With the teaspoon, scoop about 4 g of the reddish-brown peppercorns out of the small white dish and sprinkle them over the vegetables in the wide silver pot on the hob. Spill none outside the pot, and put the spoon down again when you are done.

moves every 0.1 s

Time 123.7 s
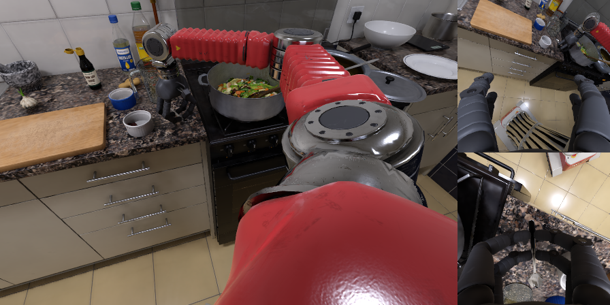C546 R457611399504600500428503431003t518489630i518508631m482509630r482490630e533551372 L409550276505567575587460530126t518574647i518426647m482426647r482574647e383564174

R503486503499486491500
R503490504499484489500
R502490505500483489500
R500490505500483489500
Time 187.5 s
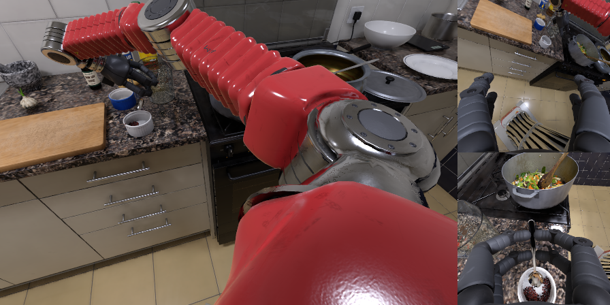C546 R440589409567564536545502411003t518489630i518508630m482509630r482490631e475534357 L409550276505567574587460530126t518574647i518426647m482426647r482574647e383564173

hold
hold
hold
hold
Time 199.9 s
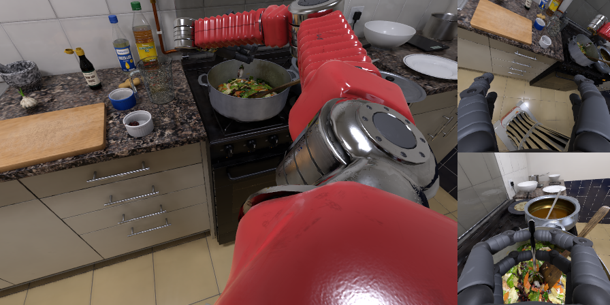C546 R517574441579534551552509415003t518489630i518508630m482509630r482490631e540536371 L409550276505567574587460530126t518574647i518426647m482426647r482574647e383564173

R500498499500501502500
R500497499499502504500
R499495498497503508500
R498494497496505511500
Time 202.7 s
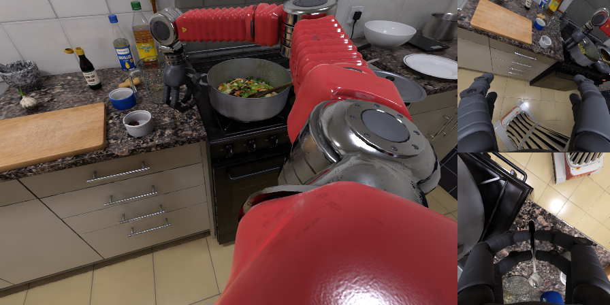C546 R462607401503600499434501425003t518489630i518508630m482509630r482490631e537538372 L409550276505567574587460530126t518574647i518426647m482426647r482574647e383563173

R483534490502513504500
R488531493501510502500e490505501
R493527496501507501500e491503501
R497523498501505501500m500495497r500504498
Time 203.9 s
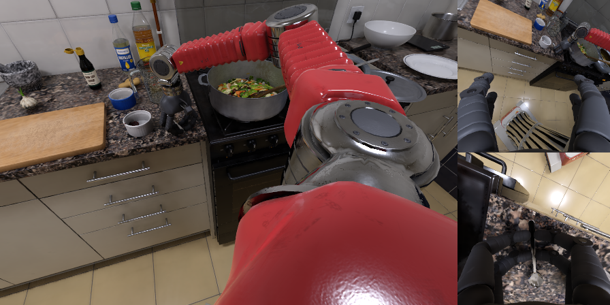C546 R457625399500600500424501435003t518489630i518508630m482509630r482490631e531542373 L409550276505567574587460530126t518574647i518426647m482426647r482574647e383563173

hold
Rt500502498i500497498m500497498r500503499
Rt500501500i500499500m500499500r500501500
Rt500499500i500501500m500501500r500499500
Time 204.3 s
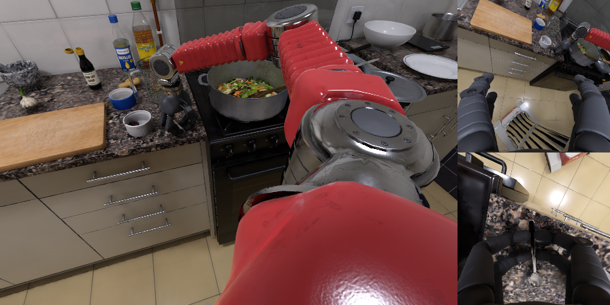C546 R457625399500600500424501435003t518489630i518508630m482509631r482490631e531542373 L409550276505567574587460530126t518574647i518426647m482426647r482574647e383563173

hold
Rt500498500i500502500m500501500r500499500
Rt500498500i500502500m500501500r500499500
Rt500496500i500504500m500504500r500496500
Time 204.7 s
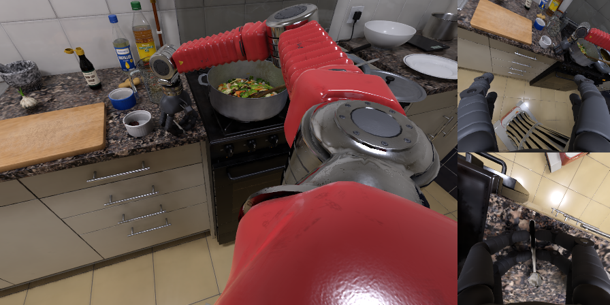C546 R457625399500600500424500435007t518487630i518510630m482511631r482488631e531542373 L409550276505567574587460530126t518574647i518426647m482426647r482574647e383563173

Rt500493500i500509500m500508499r500492499
Rt500491500i500511500m500510500r500490499
Rt500494500m500508500
hold
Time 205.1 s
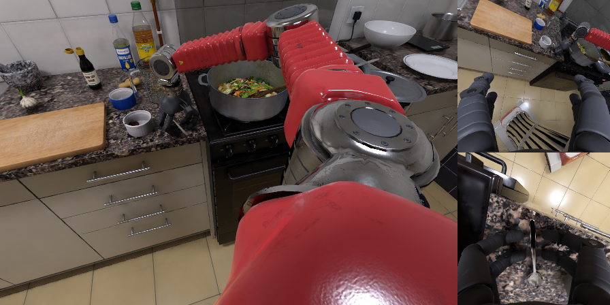C546 R457625399500600500424501435026t518478630i518520630m482520631r482479630e531542373 L409550276505567574587460530126t518574647i518426647m482426647r482574647e383563173

hold
Rm500501500
hold
hold
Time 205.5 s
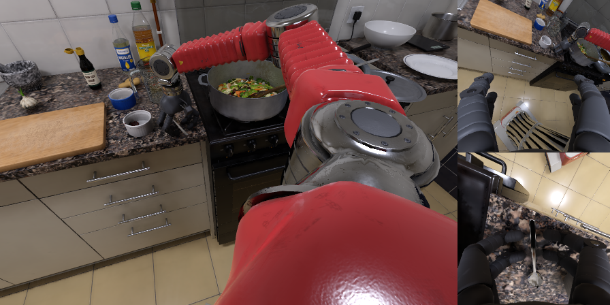C546 R457625399500600500424501435028t518478630i518521630m482522631r482478630e531542373 L409550276505567574587460530126t518574647i518426647m482426647r482574647e383563173

hold
hold
hold
hold
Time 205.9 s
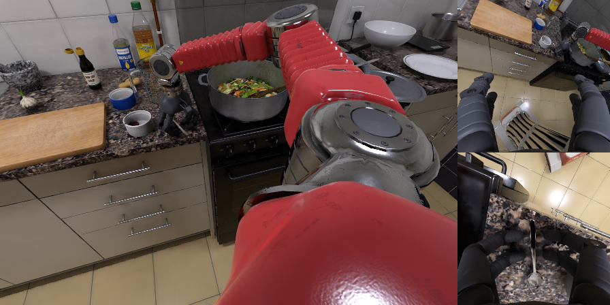C546 R457625399500600500424501435028t518478630i518521630m482522631r482478630e531542373 L409550276505567574587460530126t518574647i518426647m482426647r482574647e383563173

R500495499
R500492499
R501485500
R502480499
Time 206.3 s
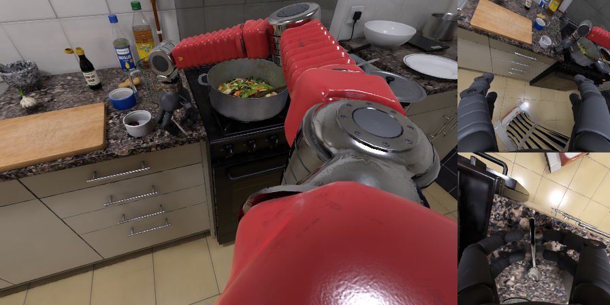C546 R457621399500600500424501435028t518478630i518521630m482522631r482478630e532541373 L409550276505567574587460530126t518574647i518426647m482426647r482574647e383563173

R503474497
R505469493
R508466487
R512465482
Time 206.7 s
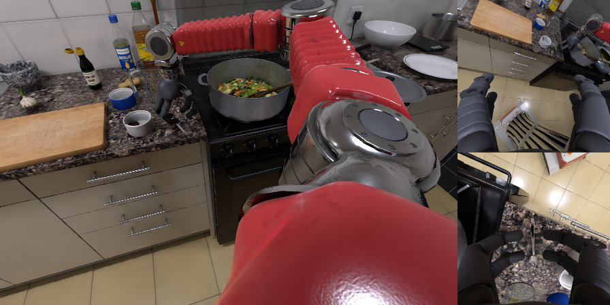C546 R459609395500600501424501435028t518478630i518521630m482522631r482478630e536539372 L409550276505567574587460530126t518574647i518426647m482426647r482574647e383563173

R515465478
R517465475
R518465473
R518466474
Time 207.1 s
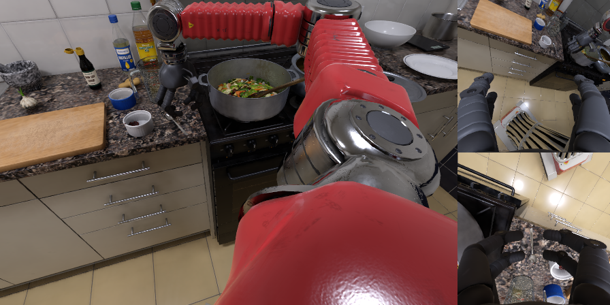C546 R466595385500600501424501435028t518478630i518521630m482522631r482478630e546538370 L409550276505567574587460530126t518574647i518426647m482426647r482574647e383563173

R516470477
R512475481
R508482486
R506488491
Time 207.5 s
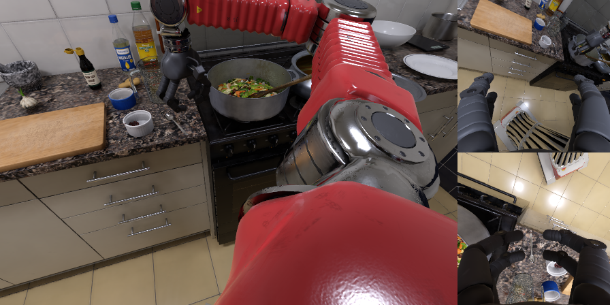C546 R470586378500600501424501435028t518478630i518521630m482522631r482478630e551537369 L409550276505567574587460530126t518574647i518426647m482426647r482574647e383563174

hold
R502497499
hold
hold
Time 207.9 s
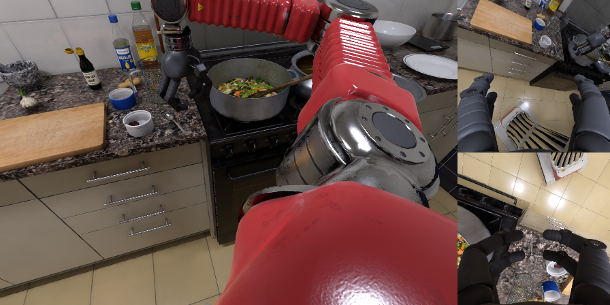C546 R471585377500600500424501435028t518478630i518521630m482522631r482478630e552537369 L409550276505567574587460530126t518574647i518426647m482426647r482574647e383563173

hold
hold
R500499499
R499499499
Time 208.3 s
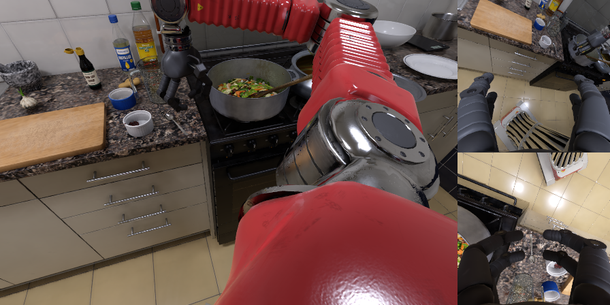C546 R471585377500600500424501435028t518478630i518521630m482522631r482478630e552537369 L409550276505567574587460530126t518574647i518426647m482426647r482574647e383563173

hold
hold
R501499500
hold
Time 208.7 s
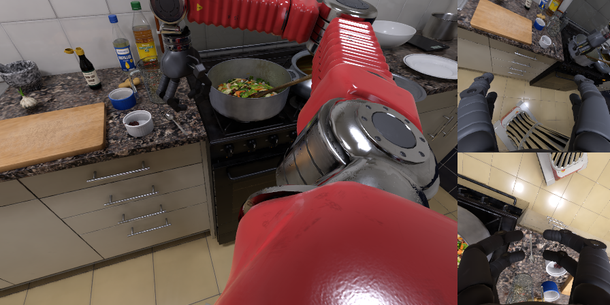C546 R471585377500600500424501435028t518478630i518521630m482522631r482478630e551537369 L409550276505567574587460530126t518574647i518426647m482426647r482574647e383563173

hold
hold
hold
hold
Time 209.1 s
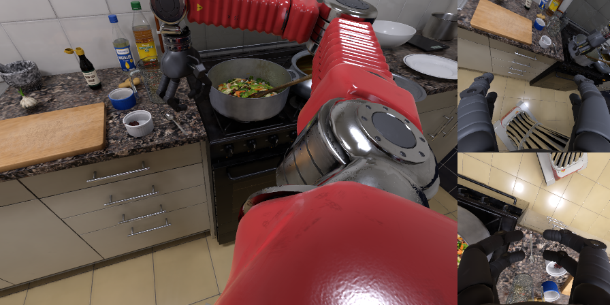C546 R471585377500600500424501435028t518478630i518521630m482522631r482478630e551537369 L409550276505567574587460530126t518574647i518426647m482426647r482574647e383563173

hold
hold
hold
hold
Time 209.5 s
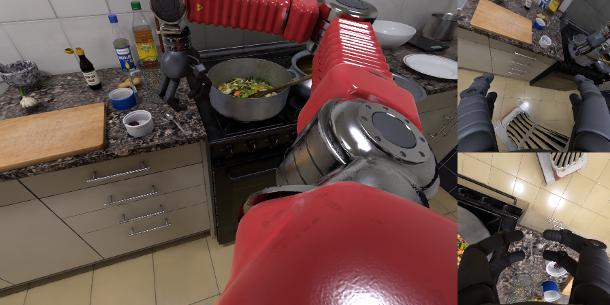C546 R471585377500600500424501435028t518478630i518521630m482522631r482478630e551537369 L409550276505567574587460530126t518574647i518426647m482426647r482574647e383563173

hold
hold
hold
hold
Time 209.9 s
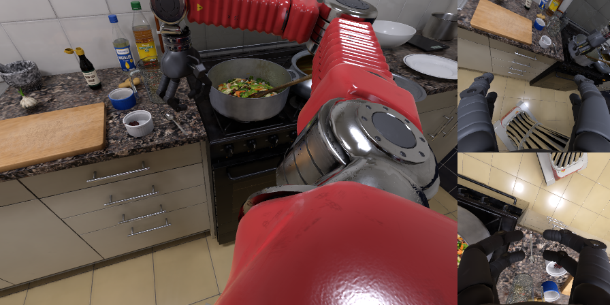C546 R471585377500600500424501435028t518478630i518521630m482522631r482478630e551537369 L409550276505567574587460530126t518574647i518426647m482426647r482574647e383563173

hold
hold
hold
hold
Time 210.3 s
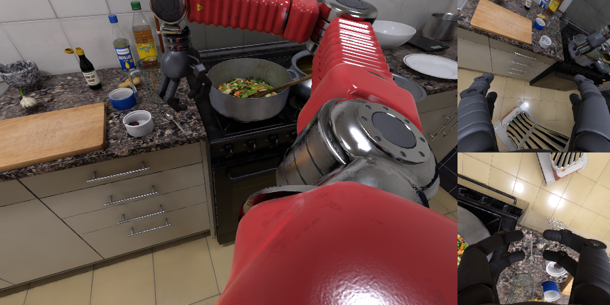C546 R471585377500600500424501435028t518478630i518521630m482522631r482478630e551537369 L409550276505567574587460530126t518574647i518426647m482426647r482574647e383563173

hold
hold
hold
hold
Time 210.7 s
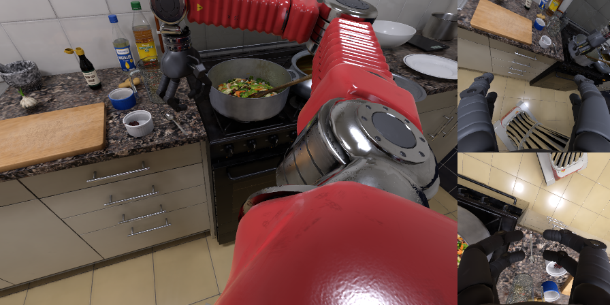C546 R471585377500600500424501435028t518478630i518521630m482522631r482478630e551537369 L409550276505567574587460530126t518574647i518426647m482426647r482574647e383563173

hold
hold
hold
hold
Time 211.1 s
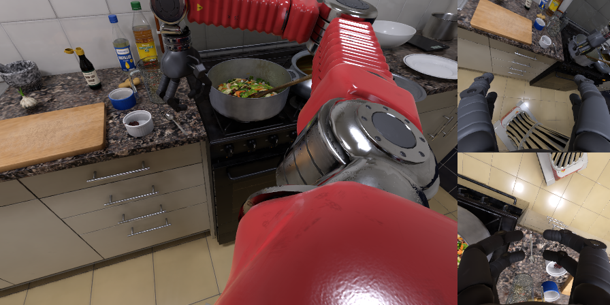C546 R471585377500600500424501435028t518478630i518521630m482522631r482478630e551537369 L409550276505567574587460530126t518574647i518426647m482426647r482574647e383563173

hold
hold
hold
hold
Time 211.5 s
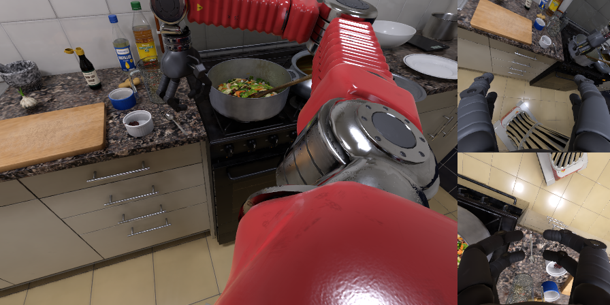C546 R471585377500600500424501435028t518478630i518521630m482522631r482478630e551537369 L409550276505567574587460530126t518574647i518426647m482426647r482574647e383563173

hold
hold
hold
hold
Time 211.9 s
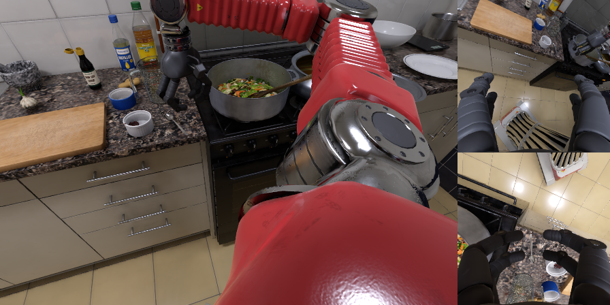C546 R471585377500600500424501435028t518478630i518521630m482522631r482478630e551537369 L409550276505567574587460530126t518574647i518426647m482426647r482574647e383563173

hold
hold
hold
hold
